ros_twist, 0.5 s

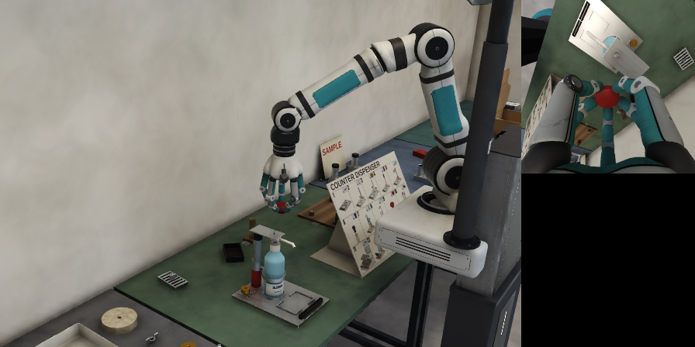R 400 313 263, 0 0 -100, 95 -31 1, 32, tips 0 -26 146, 23 -7 146, 14 19 146, -14 19 146, -24 -8 146. Base. Camera -439 1542 943, 55 -75 -37, -79 -61 3

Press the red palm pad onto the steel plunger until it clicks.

twist: {linear: {x: -0.036, y: 0.090, z: -0.005}, angular: {x: 0.00, y: 0.00, z: 0.00}}
gripper: {position: 0.017}
thumb: {thumb_x: 0.000, thumb_y: 0.000, thumb_z: 0.000}
index: {index_x: 0.000, index_y: -0.003, index_z: -0.001}
middle: {middle_x: 0.001, middle_y: 0.001, middle_z: 0.002}
ring: {ring_x: -0.003, ring_y: 0.000, ring_z: 0.001}
little: {little_x: 0.002, little_y: -0.001, little_z: -0.002}
cmd_vel: {linear: {x: 0.000, y: 0.000}, angular: {z: 0.000}}
